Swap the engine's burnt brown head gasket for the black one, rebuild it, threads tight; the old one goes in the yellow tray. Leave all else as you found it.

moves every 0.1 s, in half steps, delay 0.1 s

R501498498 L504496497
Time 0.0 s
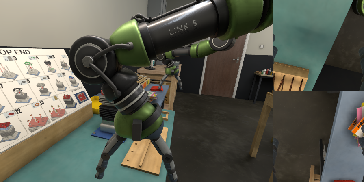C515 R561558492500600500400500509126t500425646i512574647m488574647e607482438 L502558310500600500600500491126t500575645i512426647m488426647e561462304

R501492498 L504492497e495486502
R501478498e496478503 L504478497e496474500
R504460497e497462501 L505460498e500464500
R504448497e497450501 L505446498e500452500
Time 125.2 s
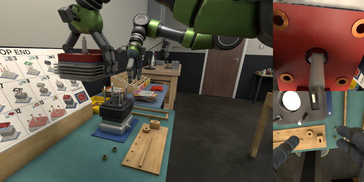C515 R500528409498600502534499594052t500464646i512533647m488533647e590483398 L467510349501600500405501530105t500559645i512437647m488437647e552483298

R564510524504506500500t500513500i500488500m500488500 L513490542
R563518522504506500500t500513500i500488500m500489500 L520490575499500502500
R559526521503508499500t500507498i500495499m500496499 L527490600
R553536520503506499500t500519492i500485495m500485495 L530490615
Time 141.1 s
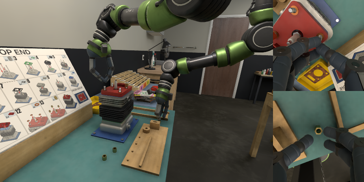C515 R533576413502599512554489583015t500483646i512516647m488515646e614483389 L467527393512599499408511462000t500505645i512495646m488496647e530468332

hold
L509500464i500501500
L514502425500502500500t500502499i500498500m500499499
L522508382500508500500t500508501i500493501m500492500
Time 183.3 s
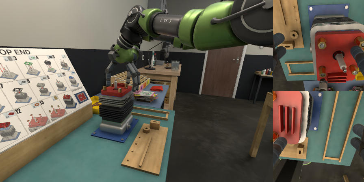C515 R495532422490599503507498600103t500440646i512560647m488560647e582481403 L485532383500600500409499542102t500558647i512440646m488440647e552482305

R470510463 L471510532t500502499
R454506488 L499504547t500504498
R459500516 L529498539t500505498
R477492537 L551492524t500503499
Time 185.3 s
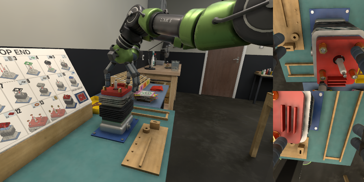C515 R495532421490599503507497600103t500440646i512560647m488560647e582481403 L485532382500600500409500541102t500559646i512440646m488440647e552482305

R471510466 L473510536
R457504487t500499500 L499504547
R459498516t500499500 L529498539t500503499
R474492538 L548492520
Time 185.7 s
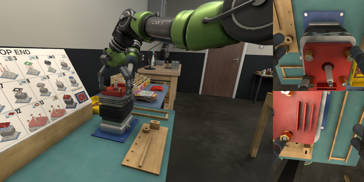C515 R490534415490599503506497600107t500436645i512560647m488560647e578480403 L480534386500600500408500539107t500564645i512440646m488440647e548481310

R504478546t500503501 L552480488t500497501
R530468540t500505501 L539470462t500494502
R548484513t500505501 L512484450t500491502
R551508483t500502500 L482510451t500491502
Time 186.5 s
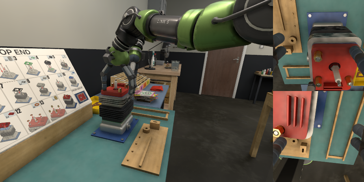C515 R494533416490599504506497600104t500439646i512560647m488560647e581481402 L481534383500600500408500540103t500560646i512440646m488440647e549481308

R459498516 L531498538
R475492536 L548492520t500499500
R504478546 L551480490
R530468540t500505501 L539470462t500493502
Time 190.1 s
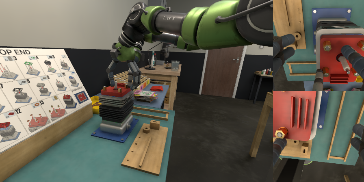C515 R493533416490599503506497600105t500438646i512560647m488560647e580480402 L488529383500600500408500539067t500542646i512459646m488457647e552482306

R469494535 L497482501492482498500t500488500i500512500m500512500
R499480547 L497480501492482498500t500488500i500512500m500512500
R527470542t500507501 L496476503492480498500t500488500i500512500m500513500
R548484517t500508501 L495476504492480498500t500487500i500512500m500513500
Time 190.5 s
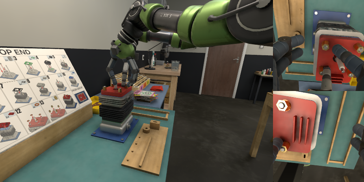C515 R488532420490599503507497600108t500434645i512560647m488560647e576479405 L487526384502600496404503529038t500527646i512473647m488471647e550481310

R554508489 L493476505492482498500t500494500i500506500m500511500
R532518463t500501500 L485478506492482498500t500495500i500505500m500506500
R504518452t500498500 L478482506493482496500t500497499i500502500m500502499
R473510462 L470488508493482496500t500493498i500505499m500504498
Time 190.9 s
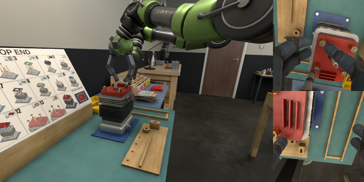C515 R495532419490599503507497600103t500440645i512560647m488560647e582481402 L486522385503600491402505519018t500518646i512482647m488483647e547479315

R456504485 L467492509493482496500t500498499i500501499m500502499
R456498512 L467496509493482496500t500495499i500504499m500505499
R471492536 L469496510495480497500t500503501i500500501m500500501
R500480546t500504501 L471498511495482497500t500503501
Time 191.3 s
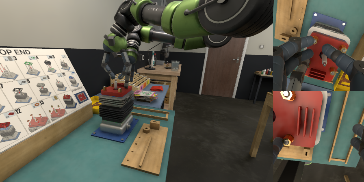C515 R489533416490599503506497600108t500435645i512560647m488560647e576479403 L480522386507599488401508508010t500513644i512486646m488487646e541476322

R525468546500502500500t500504502i500497500m500497500 L474498510493482496500
R533472535500506500500t500503501i500489500m500489500 L475498511493482496500
R529482523499512497500 L476498510493480496500
R515488518499516497500i500489500m500489500 L477502508495482497500
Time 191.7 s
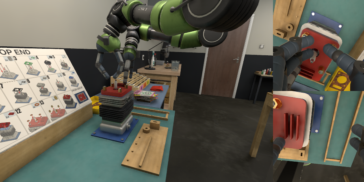C515 R491530423490599503509498600099t500437646i512554647m488553647e578480405 L475522388511598485401511497014t500516645i512485647m488485647e536473327

R509492517499518497500t500499500i500489500m500489500 L476506505495482497500
R506494517499518497500i500489500m500489500 L476508505496482495500
R508494518499518497500i500489500m500489500 L479510504494482494500
R510494519499520497500i500488500m500488500 L486512504494482494500
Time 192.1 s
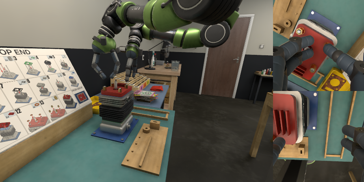C515 R493528427492600503519498598087t500436646i512541647m488540647e579480405 L471523390515598484402513486014t500516645i512485647m488485647e532469332

R512494520499520497500i500488500m500488500 L489514503496482495500
R513492521499520497500i500487500m500488500 L493514501496480495500
R514492524499518497500i500487500m500487500 L494514499496480495500
R513492526499518497500i500487500m500488500 L496512500496482495500
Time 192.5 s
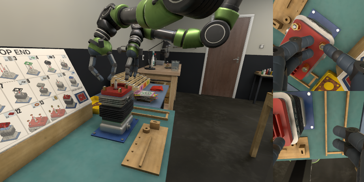C515 R495528430494600503529498596073t500436646i512527647m488526647e580480406 L469525391520596483404515475014t500516645i512485647m488485647e528465336

R513492526499518497500t500506501i500498499m500498499 L497512498494482494500
R513492526500520500500t500503500i500496500m500496500 L498512499494482494500
R513492526500520500500t500510500i500497500m500497500 L499512497496482495500
R514492524498520499500t500510499i500496500 L501506498497488496500
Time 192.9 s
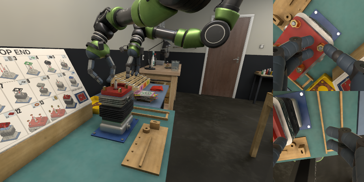C515 R497527435495600503540499592062t500440646i512519647m488519647e581480406 L469528391525595482408517465014t500516645i512485647m488485647e524461340

R512492523499518497500t500511500
R511494522499518497500t500511500
R509494521499518497500t500512500
R510494519498520499500t500511500
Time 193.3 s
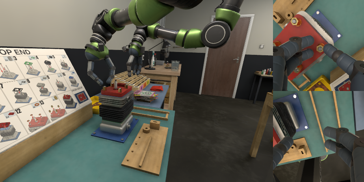C515 R498526439497600503549499587045t500454646i512516647m488516647e582480407 L469528391527595482410518461014t500516645i512485647m488485647e523460341

R510494519498520499500t500512500
R509494517498520499500t500512500
R509494517499518497500t500512500
R508494514499518497500t500513500
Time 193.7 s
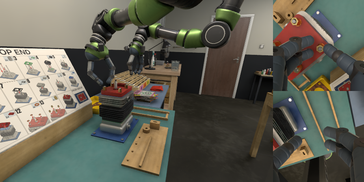C515 R500525443498600502559500581031t500468646i512516647m488516647e583480408 L469528391527595482410518461014t500516645i512485647m488485647e523460341

R508494514498518499500t500513500
R508494511498520499500t500504499i500496499m500496499
R506496510498520499500t500503500i500499500m500499500
R507496508498520499500t500503500
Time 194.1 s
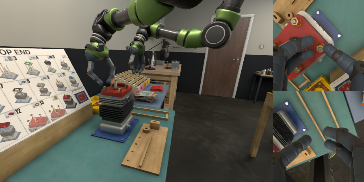C515 R501524445499600501567500574018t500480645i512515646m488515647e583480408 L469528391527595482410518461014t500516645i512485647m488485647e523460341

R505496507498518499500t500503500i500502500
R504496505m500501500
Ri500501500
hold
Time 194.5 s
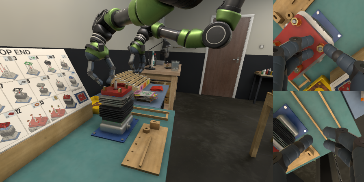C515 R502524447500600500573500568016t500483645i512516646m488515647e584481408 L469528391527595482410518461014t500516645i512485647m488485647e523460341

R502498497500502500500
hold
hold
hold
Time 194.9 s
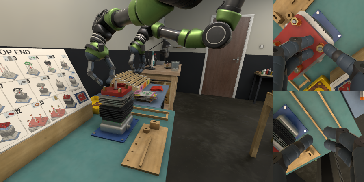C515 R502524447500600500574500567016t500483645i512516647m488516647e584481408 L469528391527595482410518461014t500516645i512485647m488485647e523460341

hold
hold
L500500496
L498500495
hold
R499498497
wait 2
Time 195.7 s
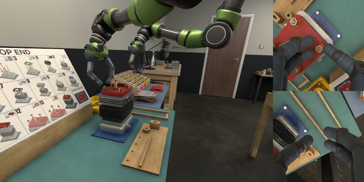C515 R502524447500600500574500567016t500483645i512516647m488516647e584481408 L468528391527595482410518461014t500516645i512485647m488485647e523460340

hold
L502504497507520504500
L502508497512542507500
R502498497 L502514497517558510500
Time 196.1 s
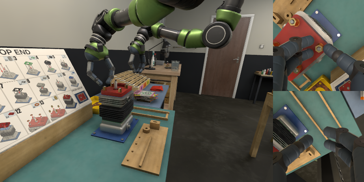C515 R501524447500600500574500567016t500483645i512516647m488516647e584481408 L468529391525595482408518466014t500516645i512485647m488485647e524460340

L502514497517560510500
L502516497514544508500
L502516497
L501514498503510502500
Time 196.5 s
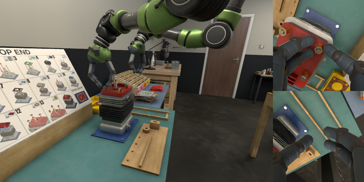C515 R502524446500600500574500567016t500483645i512516647m488516647e584481408 L468532391515598485401515498014t500516645i512485647m488485647e531469332

L501510498t500496500i500505500m500504500
L501506498i500506500m500505500
Lt500495500i500506500m500505500
Lt500495500i500506499m500500499
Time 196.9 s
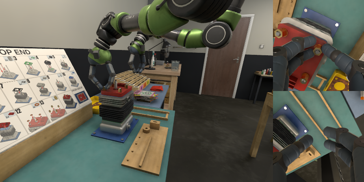C515 R501524447500600500574500567016t500483645i512516647m488516647e584481408 L468533391515598485401515499008t500513645i512489647m488487647e531469331

L502500497t500501500i500506499m500500499
Lt500493496i500506497m500508497
Lt500478488i500515492m500520492
Lt500471482i500520488m500526487
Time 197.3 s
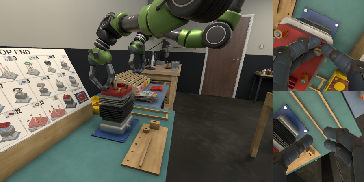C515 R501524447500600500574500567016t500483645i512516647m488516647e584481408 L468534391515598485401515499000t500510644i512499643m488488646e531469331

Li500516491m500526487
Lt500471481i500514491m500529484
L504498497502502501500t500469478i500515490m500532482
L504498497504508505500t500467476i500516489m500534480
L504496497508518507500
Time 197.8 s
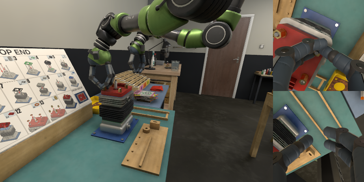C515 R501524447500600500574500567016t500483645i512516647m488516647e584481408 L468534391515598485401515500000t500508643i512505640m488488646e531469331

L505496496514532512500
L505498496519544515500
L505498496523556515500
L505498496524564514500
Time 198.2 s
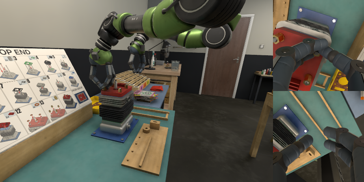C515 R501524447500600500574500567016t500483645i512516647m488516647e584481408 L468534391508599490402509515000t500508643i512505640m488488646e535473326

L502498497520564509500
L502498497512560507500
L503498499505550503500
L503498499503538504500
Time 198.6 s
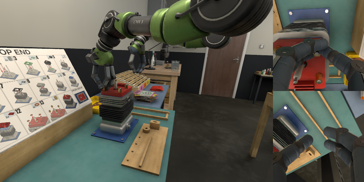C515 R501524447500600500574500567016t500483645i512516647m488516647e584481408 L467534391501600500414501551000t500508643i512506640m488488646e540477317

L504498497502524501500
hold
hold
hold
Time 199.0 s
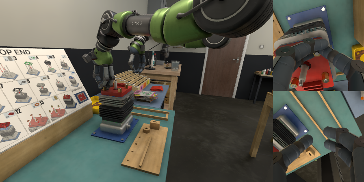C515 R501524447500600500574500567016t500483645i512516647m488516647e584481408 L467534391501600500421500562000t500508643i512506640m488488646e540478316

hold
L502498497500500500500
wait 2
Lt500468477m500535479
Lt500472481i500513491m500530483
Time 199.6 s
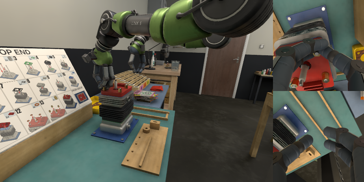C515 R501524447500600500574500567016t500483645i512516647m488516647e584481408 L467534391501600500421501561000t500508643i512506640m488488646e539478316

L504498497501498503500t500487494i500506497m500514495
L505496496501492503500t500501500i500499500m500500501
L505496496501488503500t500502500i500498500m500498500
L504496497499488502500t500503500i500496500m500497500
L503494499500488500500t500502499m500497499
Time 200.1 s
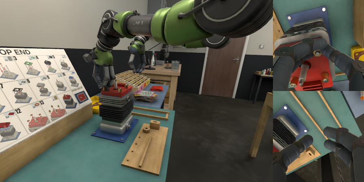C515 R501524446500600500574500567016t500483645i512516647m488516647e584481408 L467534391500600500418500557001t500512644i512503641m488486647e540478316

L501490498500488500500
L501482498500490500500t500499499i500499500m500500499
L502474497500490500500m500501500
L504458497501478503500t500500501i500491503
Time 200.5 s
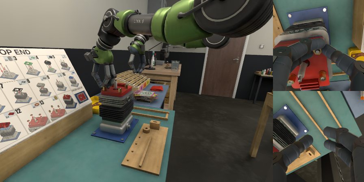C515 R501524447500600500574500567016t500483645i512516647m488516647e584481408 L468532391500600500414500552003t500513643i512501641m488485646e540478316

L507442499499460506500t500502502i500488505m500500501
L528436511498446508500i500488504
L556438527499438511500t500502501i500491503
L583456540497436510500
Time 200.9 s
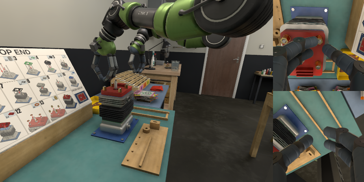C515 R501524446500600500574500567016t500483645i512516647m488516647e584481408 L471522392497600499404497528011t500515645i512488645m488485647e542477319

L599476548497436510500
L596502546495436509500t500501501i500498501
L583526540495434509500
L556542527493434508500
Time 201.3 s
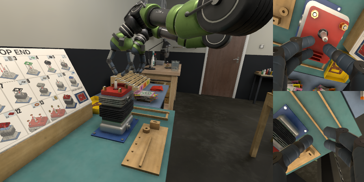C515 R502524447500600500574500567016t500483645i512516647m488516647e584481408 L485521399493600496400493497014t500516645i512486646m488485647e545476324

L533548514493436508500
L514538503494452506500
hold
hold
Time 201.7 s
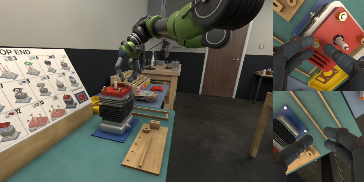C515 R501524447500600500574500567016t500483645i512516647m488516647e584481408 L490528402491599489408488464014t500516646i512485647m488485647e545472334

hold
hold
hold
L501510498503492499500
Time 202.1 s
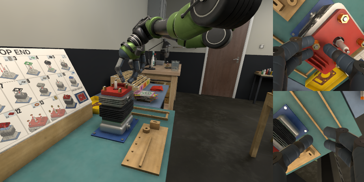C515 R501524447500600500574500567016t500483645i512516647m488516647e584481408 L490528401491599489408488463014t500516646i512485647m488485647e545472334

L501520498504488497500
L501526498504488497500
L501522498
L501516498
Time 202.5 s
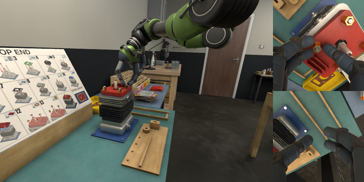C515 R501524447500600500574500567016t500483645i512516647m488516647e584481408 L490532402493599490410489457014t500516646i512485647m488485647e544471335

L501510498t500495500i500504500m500505500
L502506497t500494500i500505500m500506500
L502504497t500494500i500505500m500506500
Lt500499500i500506500m500501500
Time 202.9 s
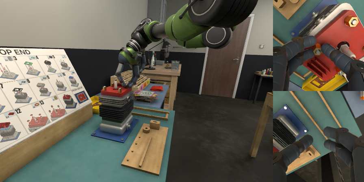C515 R501524447500600500574500567016t500483645i512516647m488516647e584481408 L490533402493599490410489457007t500512646i512489647m488488648e544471335

Li500506500m500501499
Lt500497499i500503500m500503499
Lt500482491i500510494m500515494
Lt500468480i500521487m500527487
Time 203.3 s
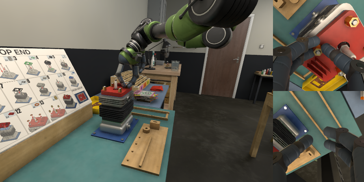C515 R501524447500600500574500567016t500483645i512516647m488516647e584481408 L490534402493599490410489457002t500511646i512496646m488488647e544471335

Lt500460470i500527481m500535479
Lt500463472i500520487
Lt500464473i500515490
L504498500496508503500
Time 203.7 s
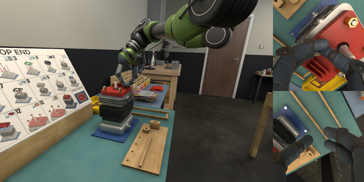C515 R501524447500600500574500567016t500483645i512516647m488516647e584481408 L490534402493599491410490457000t500509644i512506640m488488647e544471335

L504498500494518503500
L503498499492530502500
L503498499492538498500
L501498498492550493500
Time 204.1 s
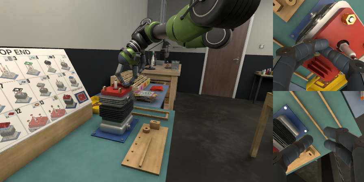C515 R501524447500600500574500567016t500483645i512516647m488516647e584481408 L490534402492599489406489469000t500509644i512506640m488488647e545472334

L501498498496560491500
L499500497505572487500
L497500496515578485500
L497500496517578486500
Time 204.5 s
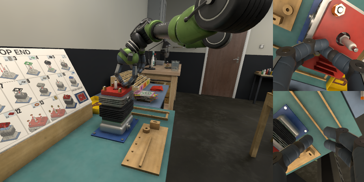C515 R501524447500600500574500567016t500483645i512516647m488516647e584481408 L489534402496600493400496505000t500508644i512506640m488488647e546476326

L499500497513574489500
L501498498508566493500t500465475m500536478
L503498499504558497500
L503498499503546499500
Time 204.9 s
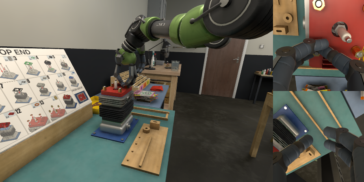C515 R501524447500600500574500567016t500483645i512516647m488516647e584481408 L489534402500600500409501542000t500508644i512506640m488488647e547478319

L503498499502536501500
L504498497502524501500
hold
hold
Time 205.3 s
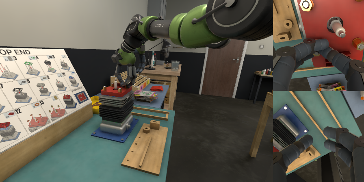C515 R501524447500600500574500567016t500483645i512516647m488516647e584481408 L489534402500600500417500555000t500508644i512506640m488488647e547479317

hold
hold
L504498497500508500500
L504498497500514500500t500466476m500537477
L504498497500518500500
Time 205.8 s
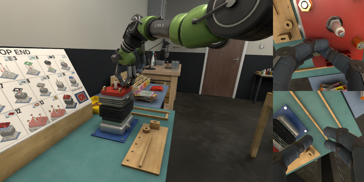C515 R501524447500600500574500567016t500483645i512516647m488516647e584481408 L488534402500600500418500557000t500508644i512506640m488488647e547479317

L504498497500518500500t500473484i500511493m500529484
L504498497499508502500t500490496i500504498m500511496
L504498497499498502500t500501500i500499500m500499500
L505496496500492500500t500502500i500498500m500498500
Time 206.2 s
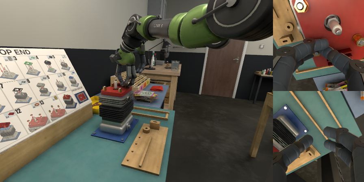C515 R501524447500600500574500567016t500483645i512516647m488516647e584481408 L488534402500600500422500563000t500509644i512506640m488487647e547479317

L504496497500490500500t500502500i500497500m500497500
L504494497500488500500t500503499i500496500m500497499
L503490499500488500500
L503482499500490500500m500499500
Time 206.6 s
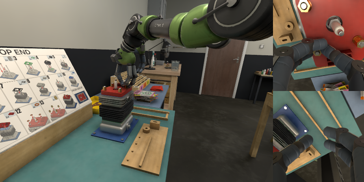C515 R501524446500600500574500567016t500483645i512516647m488516647e584481408 L489534402500600500419500558001t500512644i512504640m488484647e547479317

L504472497502488501500
L501456494500468500500i500495502
L498444483500444500500t500501501i500489504m500501500
L491444458500428500500t500502502i500488505
